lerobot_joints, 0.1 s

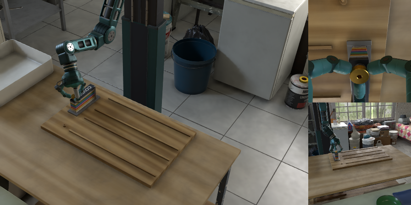R joints 7 22 84 34 -85 123, 539 5 99, -1 0 -100, -59 -80 1, 28, tips 0 -23 136, 19 11 135, -19 11 135. Torso joints 800. Base. Camera 1698 1014 1326, -69 -35 -64, -48 88 3
{"j1.pos": 6.9, "j2.pos": 22.0, "j3.pos": 84.0, "j4.pos": 33.9, "j5.pos": -85.0, "j6.pos": 123.0, "grip.pos": 19, "thumb_x.pos": 0.0, "thumb_y.pos": -22.6, "thumb_z.pos": 135.7, "index_x.pos": 19.0, "index_y.pos": 11.0, "index_z.pos": 135.2, "middle_x.pos": -19.1, "middle_y.pos": 11.0, "middle_z.pos": 135.3, "t1.pos": 800.3, "forward.pos": 0.0, "left.pos": 0.0, "turn_left.pos": 0.0}

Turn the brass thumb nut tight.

{"j1.pos": 8.3, "j2.pos": 29.1, "j3.pos": 72.1, "j4.pos": 40.8, "j5.pos": -100.7, "j6.pos": 95.4, "grip.pos": 19, "thumb_x.pos": 0.0, "thumb_y.pos": -22.7, "thumb_z.pos": 135.6, "index_x.pos": 19.3, "index_y.pos": 11.0, "index_z.pos": 135.1, "middle_x.pos": -19.4, "middle_y.pos": 11.1, "middle_z.pos": 135.3, "t1.pos": 800.3, "forward.pos": 0.0, "left.pos": 0.0, "turn_left.pos": 0.0}
